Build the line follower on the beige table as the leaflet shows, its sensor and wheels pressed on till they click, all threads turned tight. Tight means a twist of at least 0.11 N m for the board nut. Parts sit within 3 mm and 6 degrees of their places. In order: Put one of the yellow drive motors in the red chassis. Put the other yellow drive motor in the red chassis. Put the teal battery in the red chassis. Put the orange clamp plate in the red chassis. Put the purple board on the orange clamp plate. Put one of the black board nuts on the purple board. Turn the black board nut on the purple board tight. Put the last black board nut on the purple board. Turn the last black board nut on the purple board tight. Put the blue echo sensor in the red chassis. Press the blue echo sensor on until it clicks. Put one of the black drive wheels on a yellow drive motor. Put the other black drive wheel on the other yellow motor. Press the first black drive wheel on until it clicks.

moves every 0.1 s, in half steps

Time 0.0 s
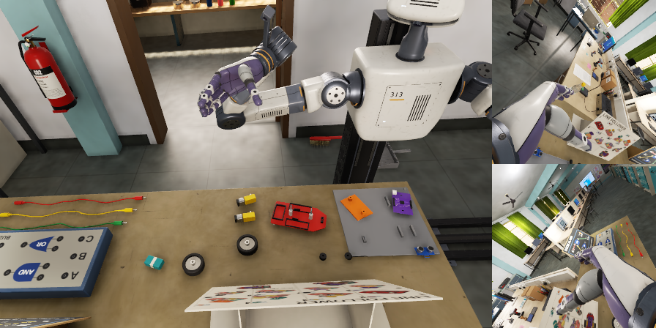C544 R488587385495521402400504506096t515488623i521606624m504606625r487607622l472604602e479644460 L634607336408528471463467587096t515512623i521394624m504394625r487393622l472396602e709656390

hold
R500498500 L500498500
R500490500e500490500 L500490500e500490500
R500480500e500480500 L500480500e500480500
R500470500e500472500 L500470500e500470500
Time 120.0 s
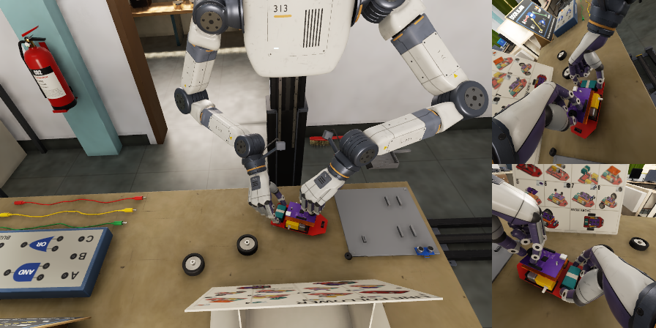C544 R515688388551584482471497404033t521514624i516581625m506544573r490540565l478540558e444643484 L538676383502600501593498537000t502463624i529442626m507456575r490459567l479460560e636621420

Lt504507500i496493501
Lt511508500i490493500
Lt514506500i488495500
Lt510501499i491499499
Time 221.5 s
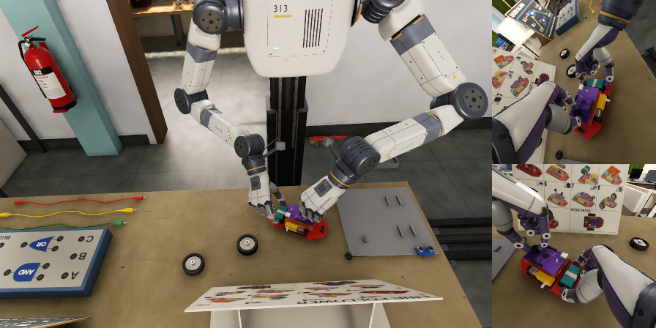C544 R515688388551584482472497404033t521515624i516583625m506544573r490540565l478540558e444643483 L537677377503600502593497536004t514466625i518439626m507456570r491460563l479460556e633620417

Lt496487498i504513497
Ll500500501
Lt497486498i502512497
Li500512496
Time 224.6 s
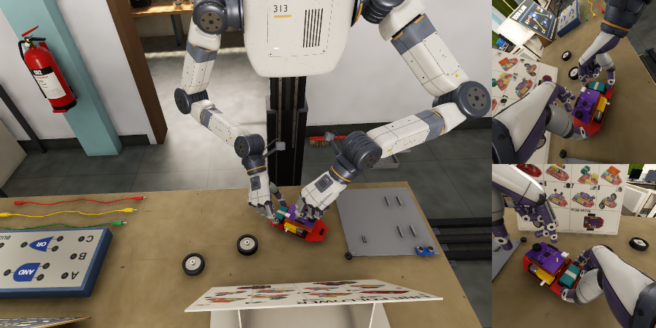C544 R515688388551584482471497404033t521515624i516583625m506544573r490540565l478540558e444643484 L537672377503600502593497536070t515501626i520404627m505427621r490459566l479461560e634619416

Lt500511497i504490497
Lm502488499
hold
Lt500497501i501499500m500502500
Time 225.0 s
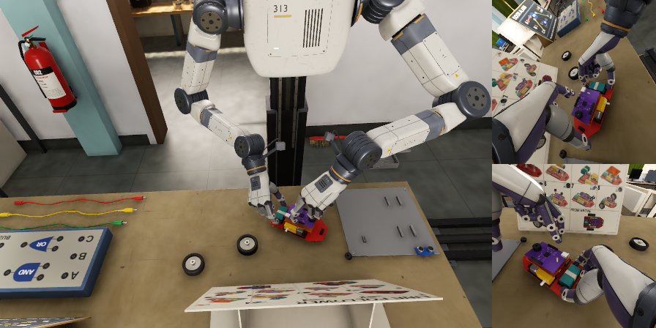C544 R515688388551584482471497404033t521515624i516583625m506544573r490540565l478540558e444643484 L537672377503600502593497536096t515511623i523399626m506395625r490459566l479461560e634619416

L501502497498502501500t500484501i501509500m500512500
L501502497499506503500m500512500
L501502497499510503500i500508499m500512500
L500500496499512503500t499490499i500508499m500512500
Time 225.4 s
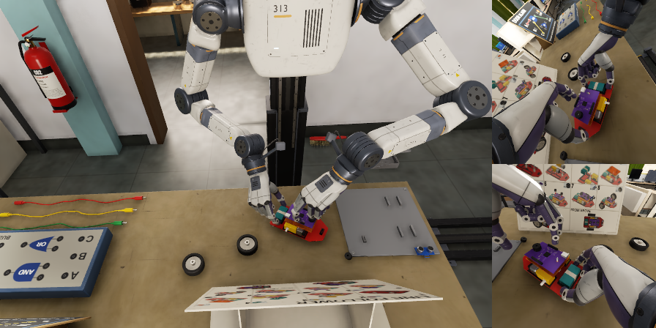C544 R515688388551584482471497404033t521515624i516583625m506544573r490540565l478540558e444643484 L537672377501600501594498533074t516496624i524408626m506407625r490459566l479461560e634618416

L500500496498512501500t499486500i500510500m500512500
L501502497499512503500t500486500i500511500m500512500
L501502497499512503500t500488500i500512500m500512500
L501502497497512504500t500491500i500512500m500512500
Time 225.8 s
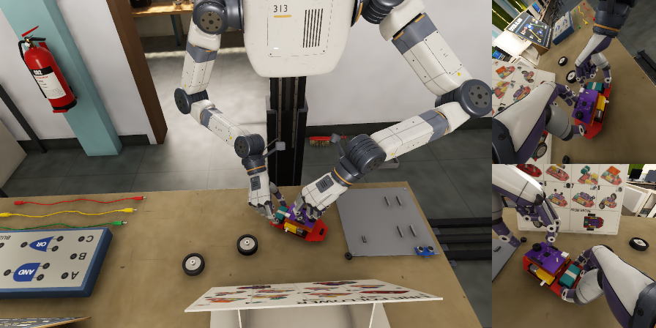C544 R515688388551584482471497404033t521515624i516583625m506544573r490540565l478540558e444643484 L537672376500600500597500525045t515482624i524421626m506422625r490459566l479461560e635617415

L500502496497512502500t500492500i500512500m500511500
L501502497498512501500t500499500i500502500m500502500r500500499
L498502497499512503500i500502500m500501500
L499504498499512503500t501500500i500502500m500501500
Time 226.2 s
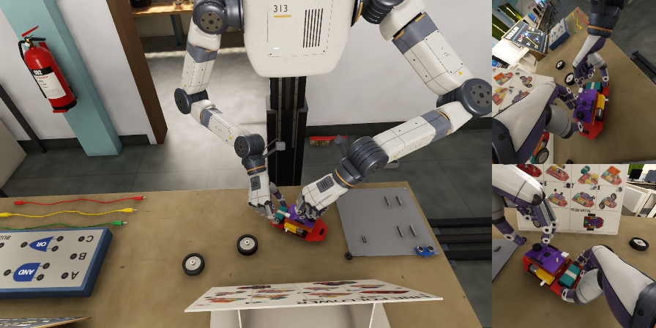C544 R515688388551584482471497404033t521515624i516583625m506544573r490540565l478540558e444643484 L537672376498600498599502517033t515477624i524429626m506430625r490459566l479461560e635616414

L501504497499512503500t501494499i500506499m500505499r500500499l500500499
L501504497499512503500t500499500i500501500m500501500r500501500l499500500
L500504496497512504500t500495499i500503499m500502499r500500499l500500499
L498504497497512504500t500501500i500499500m500499500r500500501l500500501
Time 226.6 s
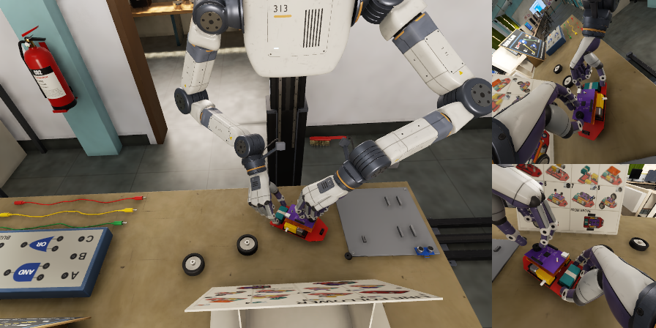C544 R515688388551584482471497404033t521515624i516583625m506544573r490540565l478540558e444643484 L537673376496600497600504509026t515474624i524433625m506433625r490460566l478461559e635616414

L500504496498512501500t500496499i500503499m500502499r500500499l501500500
L501504497498512501500t500492498i499504499m500504499r500500497l500500498
L501504497498512501500t501489498i499506499m500506499r500500497l501500497
L501504497499512503500r500500497
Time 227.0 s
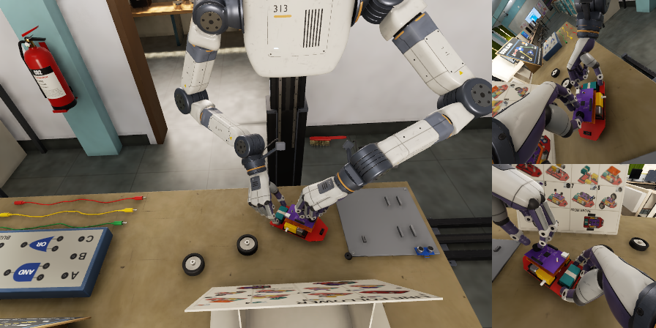C544 R515688388551584482471497404033t521515624i516583625m506544573r490540565l478540558e444643484 L537674376494600496600506500015t516467622i523437624m506436624r490460563l479461557e635615413

L500506496499512503500t499507502i501496501m500497501r500500502l500500502
L500506496499512503500r500500502l500500502
L498506497497510504500t499509502
L501506497497510504500m500498501r500500502l500500501
